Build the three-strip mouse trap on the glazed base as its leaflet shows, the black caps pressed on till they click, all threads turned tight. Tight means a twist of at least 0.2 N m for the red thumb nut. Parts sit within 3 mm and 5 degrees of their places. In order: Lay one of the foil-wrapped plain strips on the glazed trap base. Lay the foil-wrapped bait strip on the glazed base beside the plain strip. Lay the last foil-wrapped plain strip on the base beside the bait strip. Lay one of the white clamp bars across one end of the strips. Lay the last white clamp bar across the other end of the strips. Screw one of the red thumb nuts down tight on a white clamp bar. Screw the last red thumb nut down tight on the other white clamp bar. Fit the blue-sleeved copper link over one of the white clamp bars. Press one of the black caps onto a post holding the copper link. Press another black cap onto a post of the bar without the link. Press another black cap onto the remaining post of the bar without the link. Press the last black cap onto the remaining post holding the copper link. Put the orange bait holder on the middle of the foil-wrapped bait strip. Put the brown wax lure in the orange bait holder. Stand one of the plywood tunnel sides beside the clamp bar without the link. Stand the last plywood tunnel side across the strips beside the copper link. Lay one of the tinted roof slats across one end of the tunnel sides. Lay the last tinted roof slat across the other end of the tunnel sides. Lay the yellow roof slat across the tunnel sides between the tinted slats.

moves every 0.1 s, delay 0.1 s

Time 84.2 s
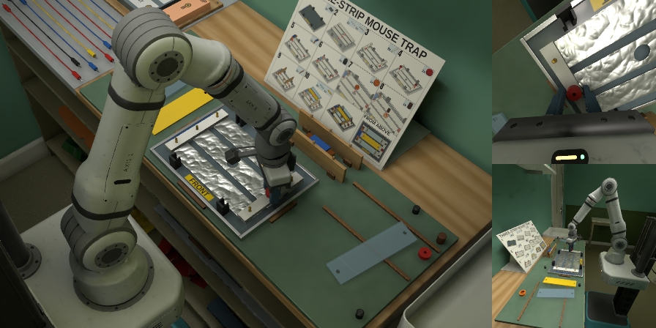C551 R513782456499600500472500596033e466650427

hold
R500500500500504500500
R500500500500523500500
R500500500500544500500
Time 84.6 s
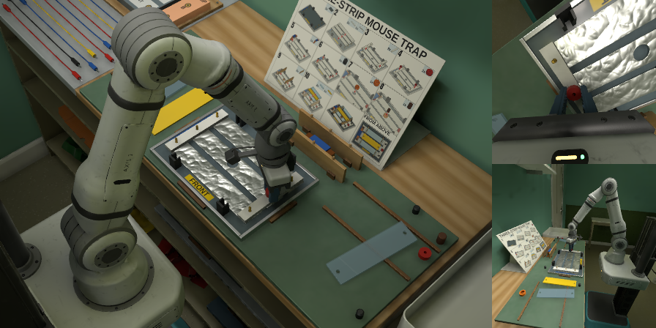C551 R513782456499600500473500596024e466650427

R500500500500555500500
R500500500500557500500
R500500500499557500500
R500500500499557500500
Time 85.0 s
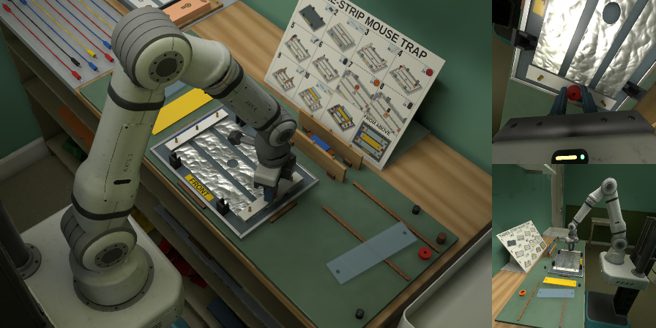C551 R513782456499600500542500591024e466650427

R500500499499557500500
R500500499500557500500
R500500499500557500500
R500500499500557500500
